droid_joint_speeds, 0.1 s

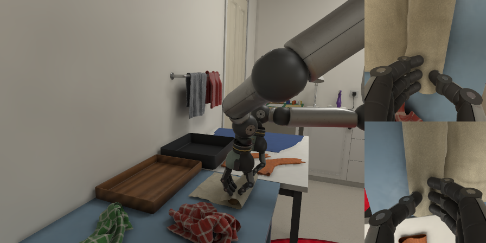R joints -3 -7 -5 97 -3 -87 7, 467 -120 58, 11 14 -98, 99 0 11, 8, tips 0 -14 145, 23 12 146, 0 12 147, -23 12 146. L joints 53 25 -87 85 -60 -32 138, 475 61 56, 11 -13 -99, -99 0 -11, 8, tips 0 14 145, 23 -12 147, 0 -12 147, -23 -13 147. Torso joints 901. Camera 283 869 448, 43 -88 -19, -90 -44 0

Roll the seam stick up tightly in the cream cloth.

[-0.09, 0.01, 0.01, 0.06, -0.01, 0.02, -0.01, 0.94, 0.000, 0.000, 0.000, 0.000, 0.000, 0.000, 0.000, 0.000, 0.000, 0.000, 0.000, 0.000, -0.05, 0.05, -0.01, 0.11, 0.01, -0.07, 0.04, 0.93, 0.000, -0.016, -0.002, 0.000, 0.000, 0.000, 0.000, 0.000, 0.000, 0.000, 0.000, 0.000, 0.000]
